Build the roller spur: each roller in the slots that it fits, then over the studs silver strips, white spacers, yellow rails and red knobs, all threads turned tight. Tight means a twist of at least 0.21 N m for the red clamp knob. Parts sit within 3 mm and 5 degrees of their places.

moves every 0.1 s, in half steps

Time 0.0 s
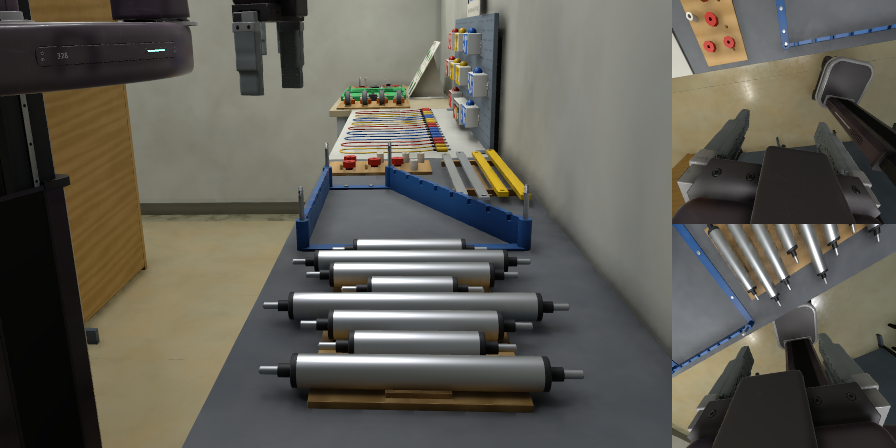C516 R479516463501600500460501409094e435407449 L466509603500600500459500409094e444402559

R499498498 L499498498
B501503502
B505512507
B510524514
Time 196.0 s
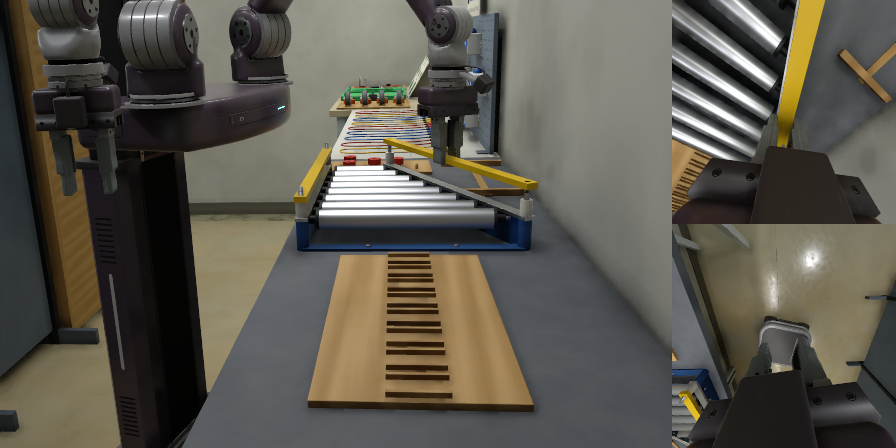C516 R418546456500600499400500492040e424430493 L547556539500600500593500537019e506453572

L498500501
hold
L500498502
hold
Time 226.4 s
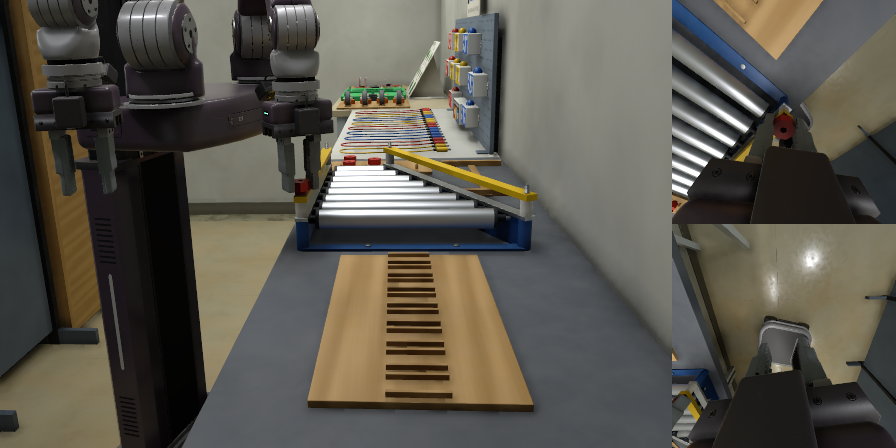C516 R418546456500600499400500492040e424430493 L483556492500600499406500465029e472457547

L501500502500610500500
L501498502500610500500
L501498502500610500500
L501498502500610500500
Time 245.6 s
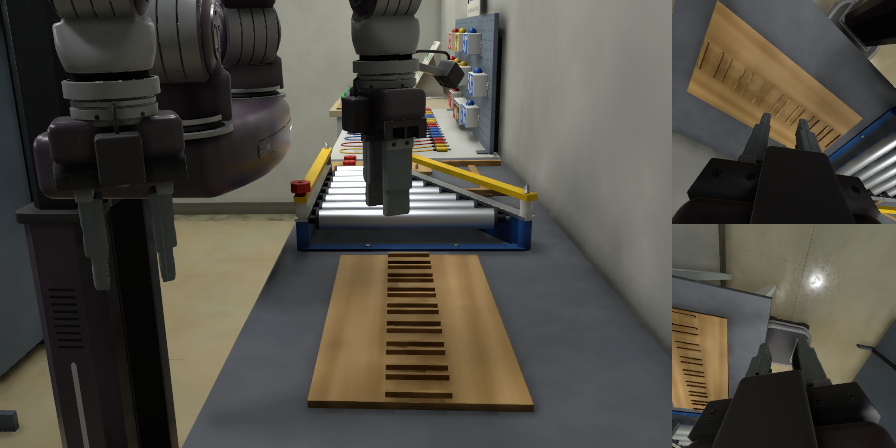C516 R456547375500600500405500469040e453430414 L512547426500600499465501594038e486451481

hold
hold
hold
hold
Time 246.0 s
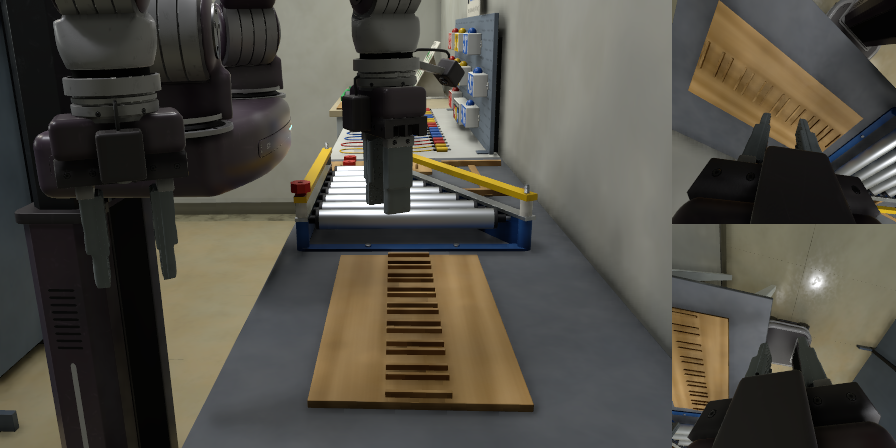C516 R457546375500600499405500468040e454430413 L512546426500600499465501594038e487451479

hold
hold
hold
hold
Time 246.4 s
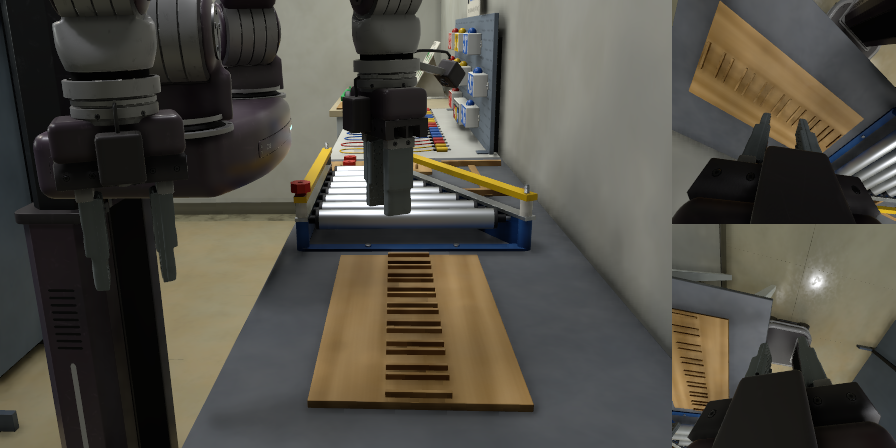C516 R457546375500600499405500468040e454430412 L512546426500600499465501594038e487451479

L499500518500488500504
L501502535500476500500
L503502554500462500500
L504502571500450500500
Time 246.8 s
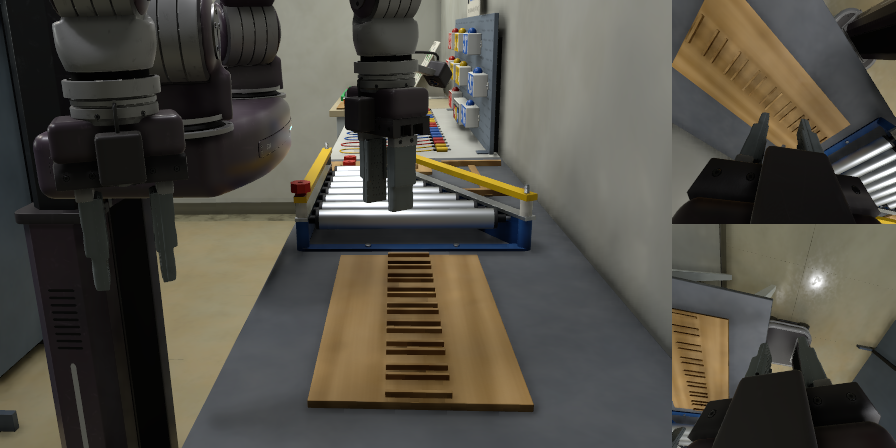C516 R457546375500600499405500468040e454430412 L512547434501600499446501584042e487448483

L506504588500440500500
L506506597500434500500
L505506600502430500500
L505504602502428500500
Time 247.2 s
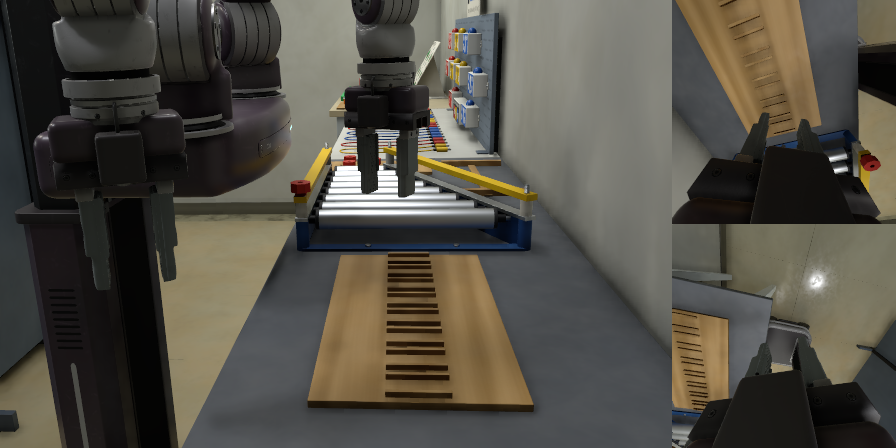C516 R457546375500600499405500468040e454430412 L514549455501600499412501548042e487442494

L505506602502428500500
L505506600502430500500
L505506600502430500500
L507506603502430500500
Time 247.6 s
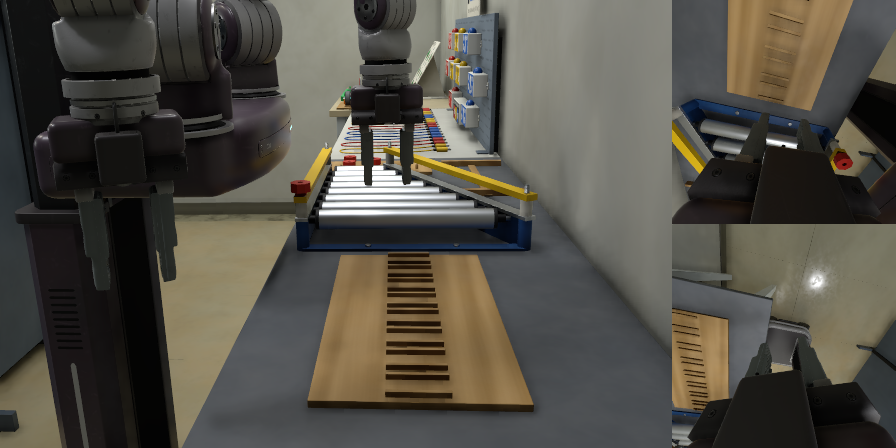C516 R457546375500600499405500468040e454430412 L516550476501600499400501497042e487437505

L507506603502428500500
L507506601502428500500
L505506602502430500500
L505506602502430500500
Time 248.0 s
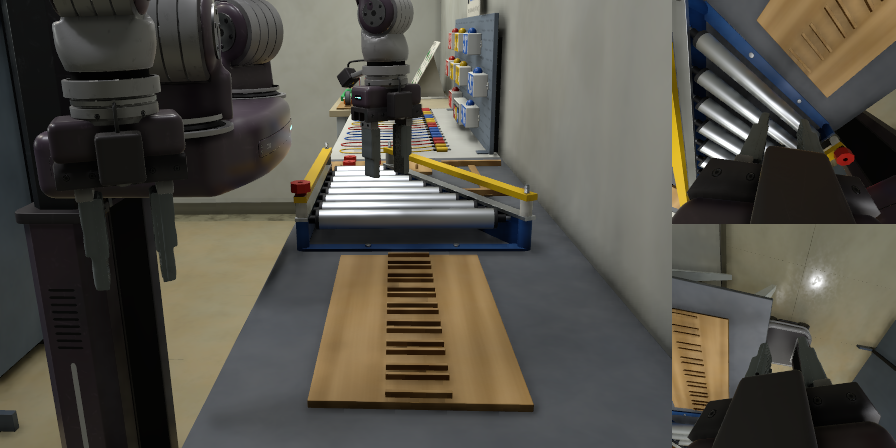C516 R457546375500600499405500468040e454430412 L517552495501600499412500452042e488434516

L507506603502428500500
L507506601502428500500
L505506600502430500500
L503506602504430501500
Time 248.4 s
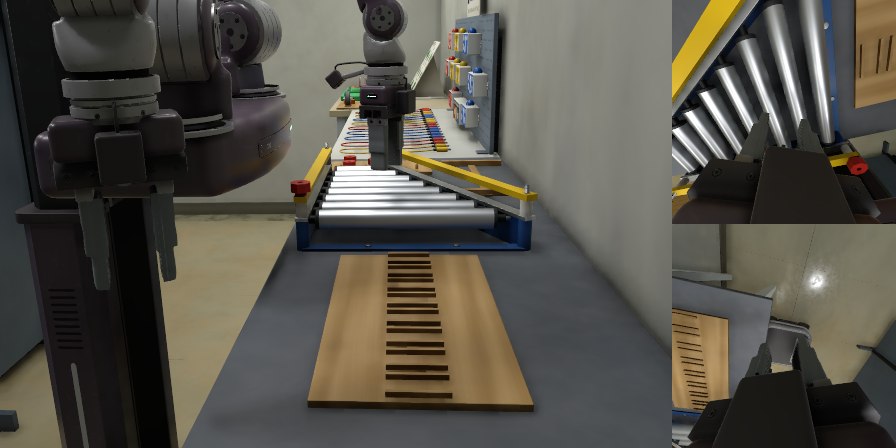C516 R457546375500600499405500468040e454430412 L519553519500600498454498411042e489434526

L500508603504430501500
L498508603504428499500
L495506602504428499500
L490506603502430500500
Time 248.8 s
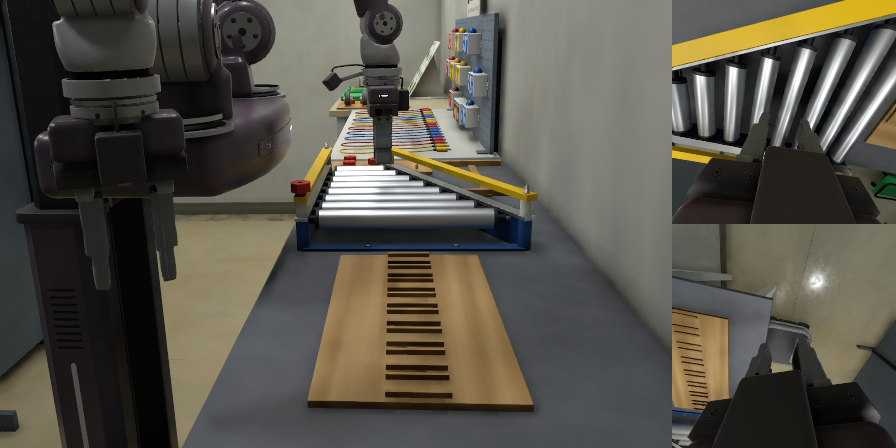C516 R457546375500600499405500468040e454430412 L518555541501600499505499400042e490434537

L488506602502430500500
L486506602504428501500
L484506601504428501500
L484506601504430501500
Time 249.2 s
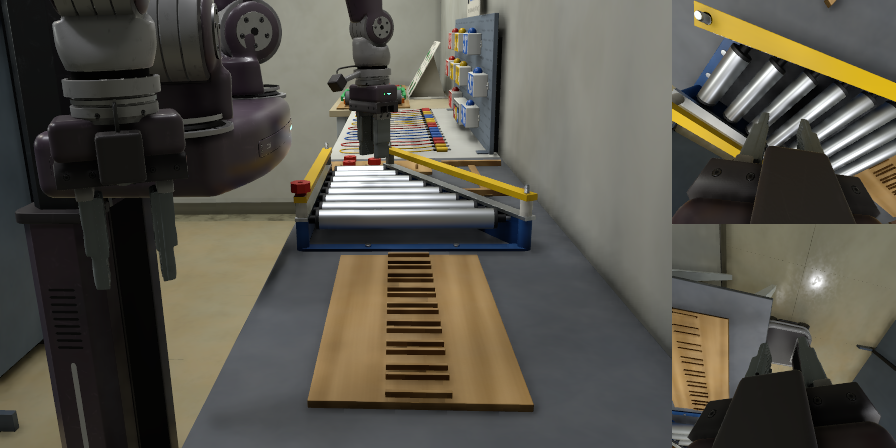C516 R457546375500600499405500468040e454430412 L515556562501600499555498417042e490435549

L484508601503430503500
L486506602503430503500
L486506604502430500500
L486506604502428500500
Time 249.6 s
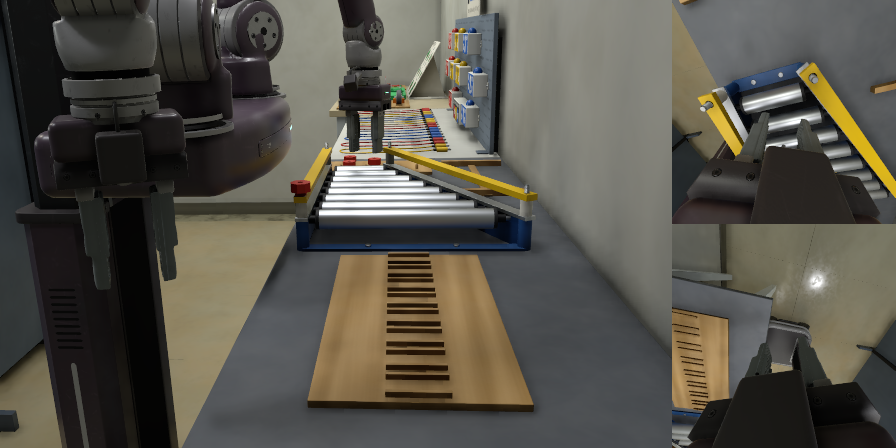C516 R457546375500600499405500468040e454430412 L512558584501600499590499456042e489439561

L484506601504428501500
L484506601504430501500
L484506601501430502500
L486506602501428502500
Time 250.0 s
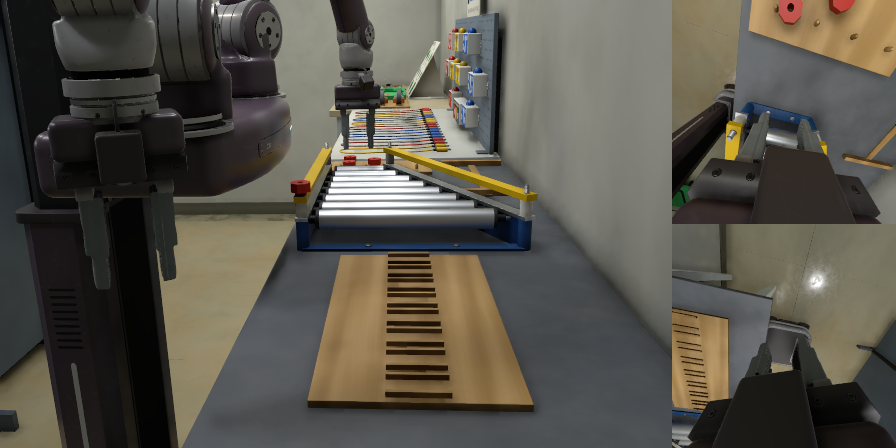C516 R457546375500600499405500468040e454430412 L509559605500600499600500507042e488443573

L486506602504428501500
L484506601504430501500
L485506597502432500500
L487508590502438500500
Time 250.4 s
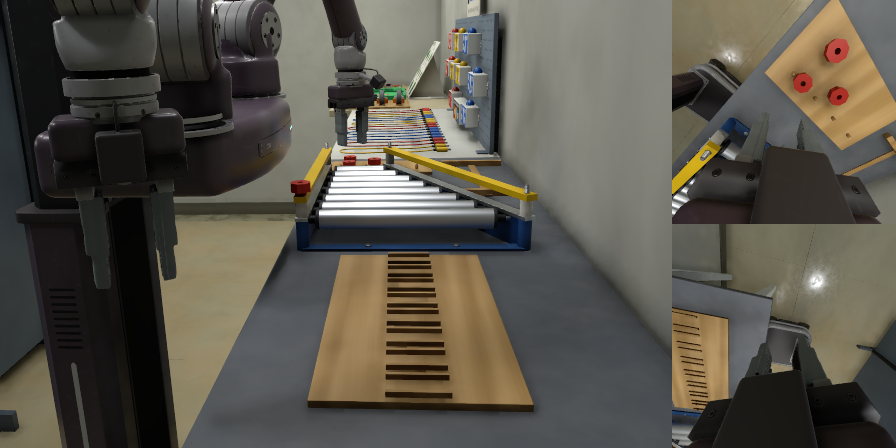C516 R457546375500600499405500468040e454430412 L506561626501600499583500556042e486450585

L489508574502448500500
L492508556502460500500
L495506536502478500500
L497506520
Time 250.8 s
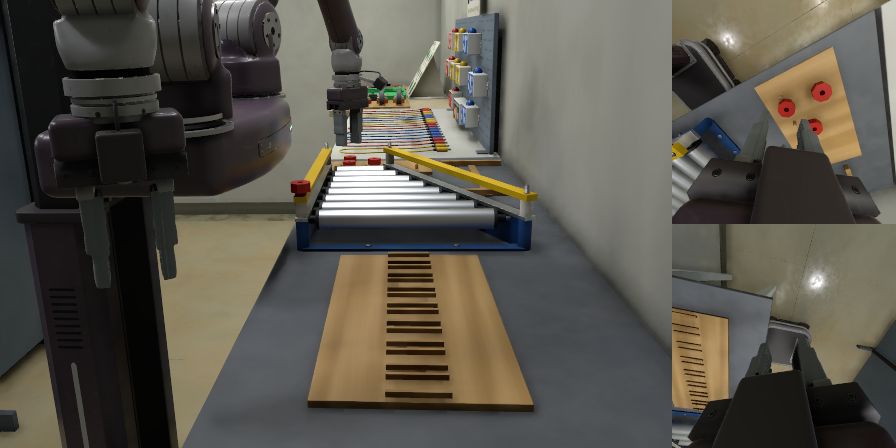C516 R457546375500600499405500468040e454430412 L505563636500600499567500574042e485456592

L500504508
L500502502502500500500
L500500500
hold
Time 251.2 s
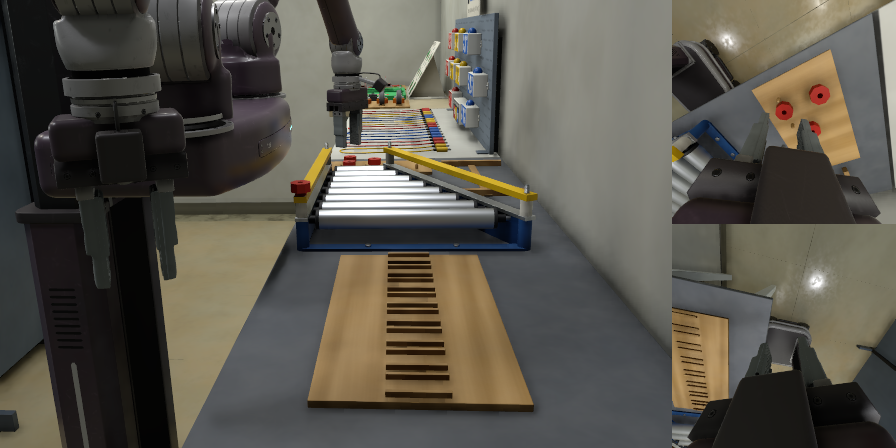C516 R457546375500600499405500468040e454430412 L505564637500600500567500574042e485457592

hold
hold
hold
L501498496
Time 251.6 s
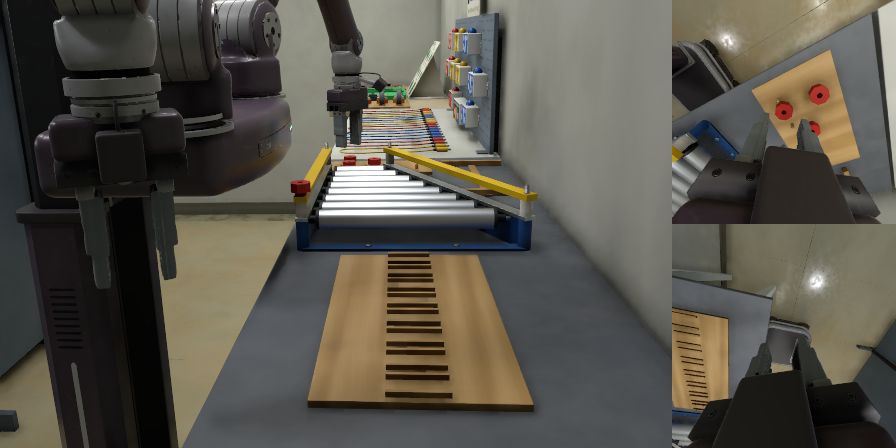C516 R457546375500600499405500468040e454430412 L505564637500600500567500574042e485457592

hold
hold
hold
L499514498502494499500
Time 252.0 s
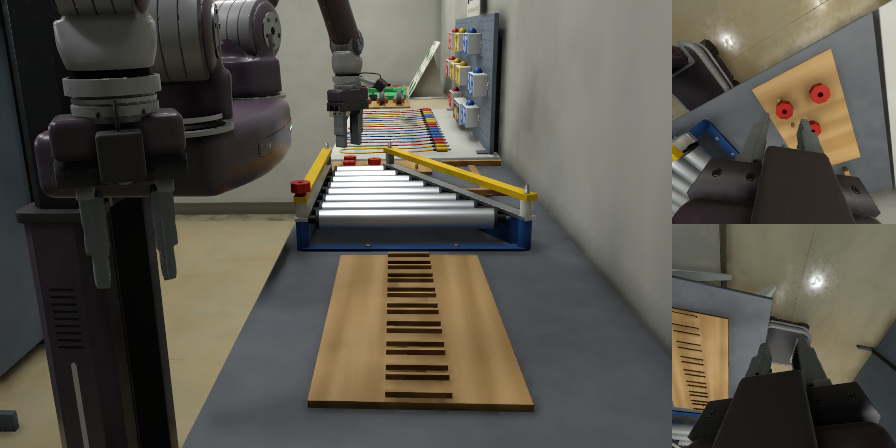C516 R457546375500600499405500468040e454430412 L505564637500600500567500574042e485457592

L500528498502490499500
L500538498500492500500
L500542498
L500534498
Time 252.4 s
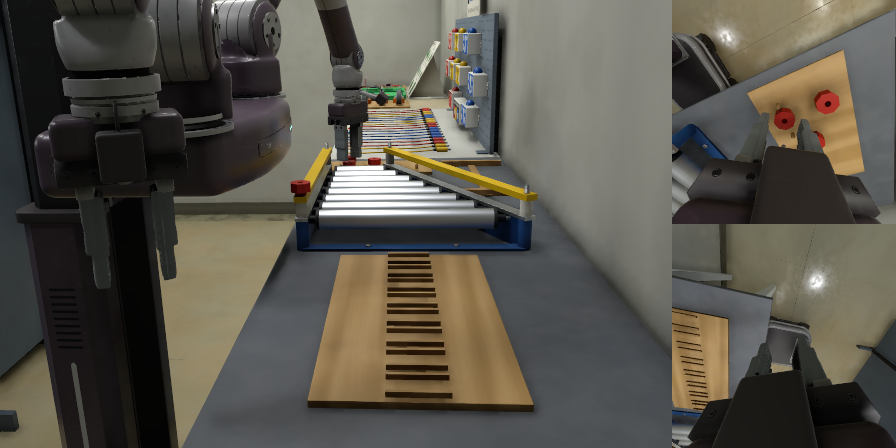C516 R457546375500600499405500468040e454430412 L505573637500600500563500578042e486462594

L500520498
L500510498
hold
hold
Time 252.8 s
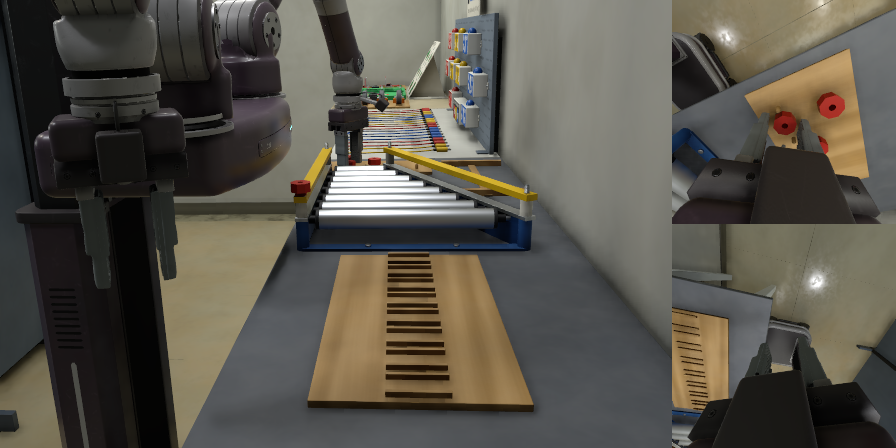C516 R457546375500600499405500468040e454430412 L505575636500600500563500578042e487464595

L498498500
hold
hold
L500498500500500500460
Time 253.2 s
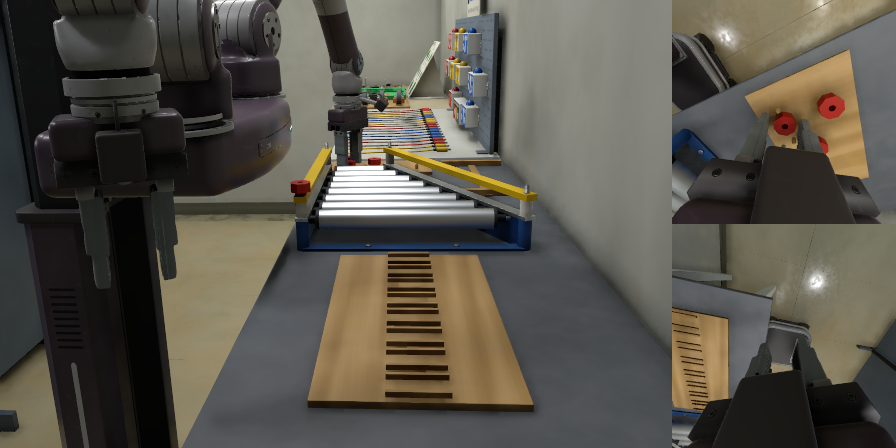C516 R457546375500600499405500468040e454430412 L505575636500600500563499578041e487464595

L500498500500500500460
L500498498500500500471
hold
L500496498
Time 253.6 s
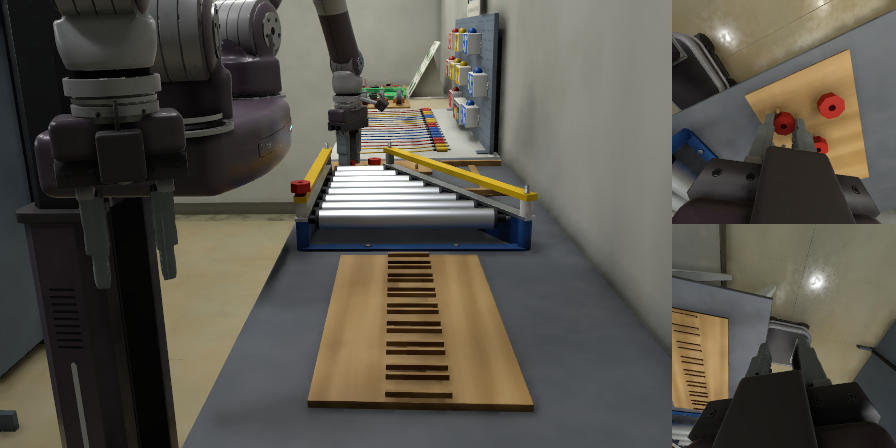C516 R457546375500600499405500468040e454430412 L505575636500600500563500578029e487464595

L499484496
L496470491500498500500
L494462476500482500500
L489460462500466500500
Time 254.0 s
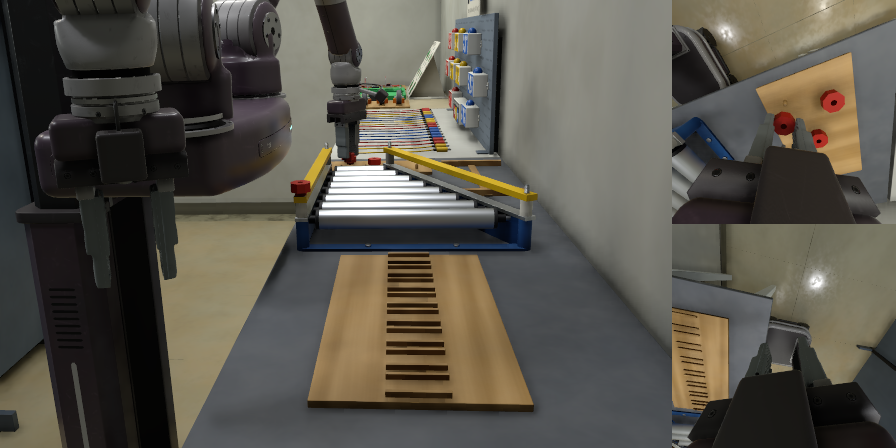C516 R457546375500600499405500468040e454430412 L504569633501600501556499583029e486459593

L486458451500450500500
L484458442498440500500
L483458438498436500500
L481460435498434501500
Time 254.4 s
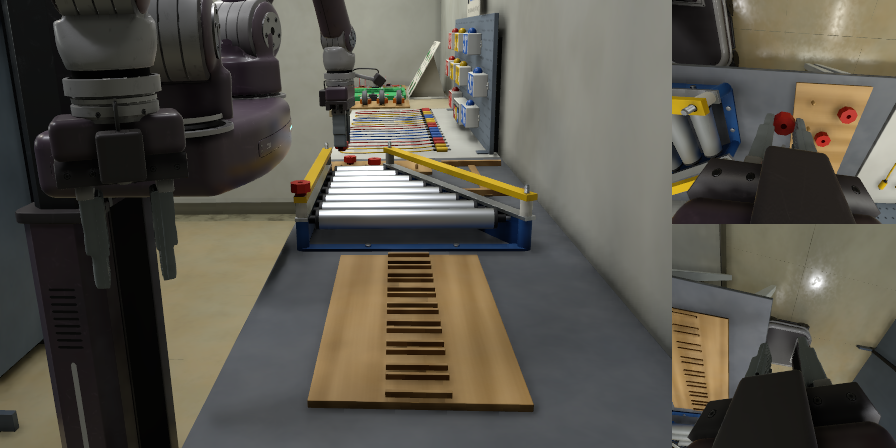C516 R457546375500600499405500468040e454430412 L500560621501600502515498599029e483448584

L481460435498434501500
L481460435498434501500
L481458437498434500500
L483460438498434500500
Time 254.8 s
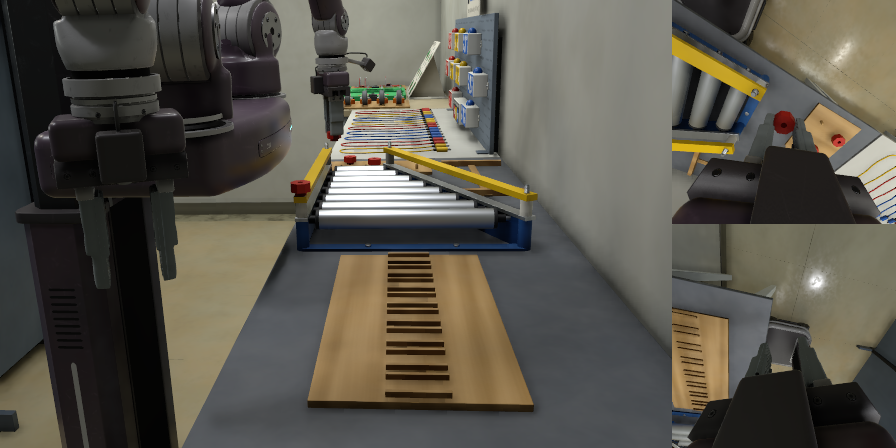C516 R457546375500600499405500468040e454430412 L496551608501600502467499594029e478439572

L484464442498438501500
L485466447498446501500
L488472458498456500500
L491480469498466500500
